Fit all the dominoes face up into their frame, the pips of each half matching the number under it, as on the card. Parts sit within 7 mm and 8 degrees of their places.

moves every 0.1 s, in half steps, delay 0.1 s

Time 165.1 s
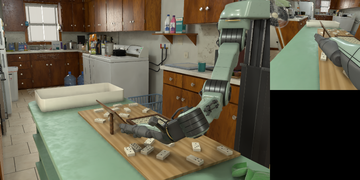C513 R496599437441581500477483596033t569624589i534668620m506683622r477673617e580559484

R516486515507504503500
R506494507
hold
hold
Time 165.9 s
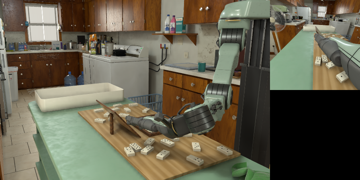C513 R500595440440580506479478595033t569624589i534668620m506684622r477673616e582564486

R507492503501492498500
R505496504
R502500501500500500500
R500500500
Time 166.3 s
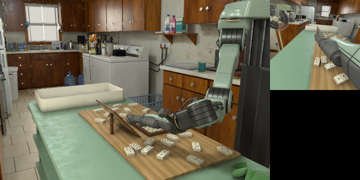C513 R501594441442581503474478594033t569624589i534668620m506684622r477673616e584568488

hold
hold
Rt512491505i498498502m499491509r500498502
Rt526462524i492484514m499449528r501475520
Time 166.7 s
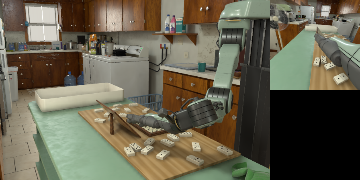C513 R501594441442581503474478594033t569624589i534668620m506683622r477673616e584568488

Rt517427546i488472521m500393512r505413523
Rt476400553i489464521m502386466r508383482
R500500500t428400537i493474513m503425444r508408446
Rt438433515r504461446
